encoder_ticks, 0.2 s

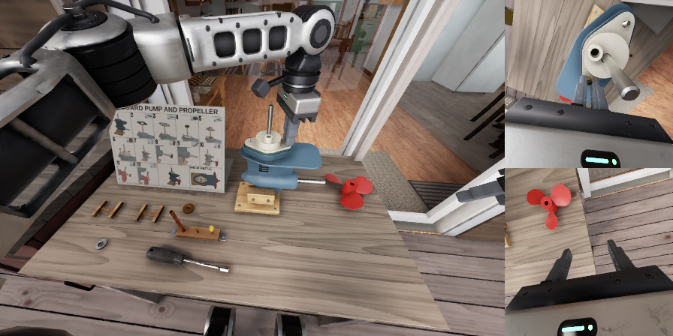R joints 135 103 -120 121 -97 88 19, 357 -439 232, 34 0 -94, 0 -100 0, 66. L joints 104 0 -93 66 103 -93 -8, 476 -52 267, 0 0 -100, 96 28 0, 9. Torso joints 374. Base. Head 5 45. Camera 121 7 510, 71 6 -71, 9 -100 0
3582,3222,685,3425,939,3051,2269,66,3226,2047,989,2794,3225,992,1956,9,374,0,0,2048,2106,2559

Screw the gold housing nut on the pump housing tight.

3582,3222,685,3425,939,3051,2269,66,3217,2050,1005,2802,3211,984,1640,0,374,0,0,2048,2106,2558
